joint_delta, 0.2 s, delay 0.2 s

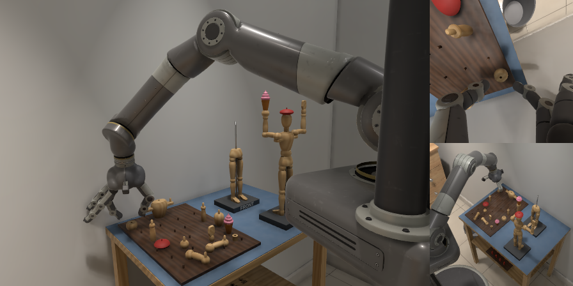R joints -32 59 10 72 -39 50 -38, 647 409 68, 21 -3 -98, 17 99 1, 48, tips 0 -37 176, 30 123 159, 0 35 178, -30 125 157. Torso joints 791. Camera -278 472 454, 91 -36 -19, -37 -93 -3

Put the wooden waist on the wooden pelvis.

R500508499498500493504501i500503498m500500500r500500500
